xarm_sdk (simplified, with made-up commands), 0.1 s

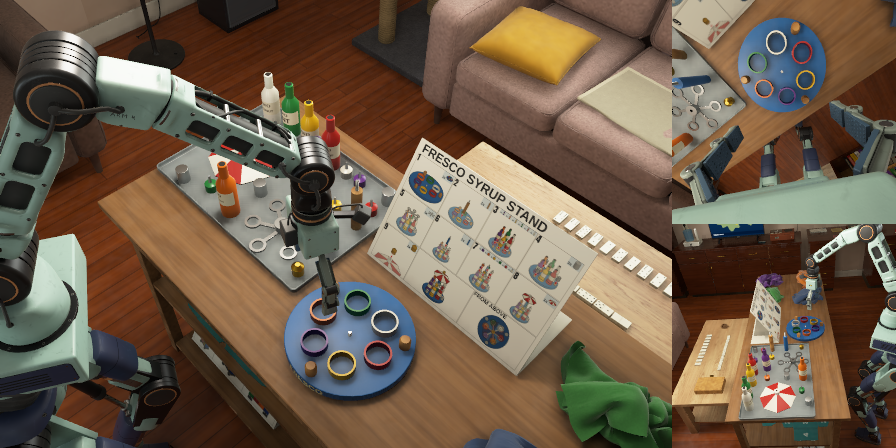R 510 -42 232, -1 0 -100, 10 -100 0, 138. Base. Camera 376 -715 1184, 16 63 -76, 97 -26 -1
arm.set_servo_cartesian([509.9, -41.7, 232.4, 179.9, 0.3, 5.6])
arm.set_gripper_position(850)
base.move(0.0, 0.0, 0.0)

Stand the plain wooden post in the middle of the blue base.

arm.set_servo_cartesian([535.2, 2.6, 227.6, 180.0, -0.1, 7.9])
arm.set_gripper_position(604)
